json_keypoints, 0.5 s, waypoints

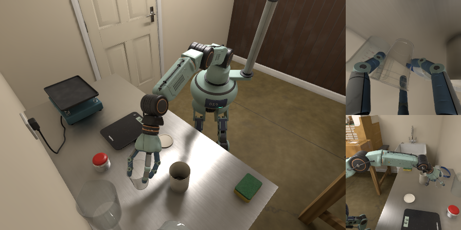R 731 -371 105, 64 -14 -75, 28 96 6, 61, tips 0 -55 152, 23 14 147, -29 16 147. Camera 1100 -250 733, -74 -3 -68, -3 100 -1
{"arm": {"points": [653.7, -354.3, 195.2, 719.7, -410.0, 102.7, 742.0, -332.8, 107.2], "thumb": [0.0, -54.5, 151.9], "index": [23.0, 14.5, 146.8], "middle": [-28.9, 16.1, 146.7]}}

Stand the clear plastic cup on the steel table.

{"arm": {"points": [655.1, -354.0, 151.1, 723.0, -403.0, 59.0, 741.6, -339.7, 62.8], "thumb": [0.0, -47.5, 152.1], "index": [20.0, 11.3, 145.4], "middle": [-24.5, 11.2, 145.1]}}
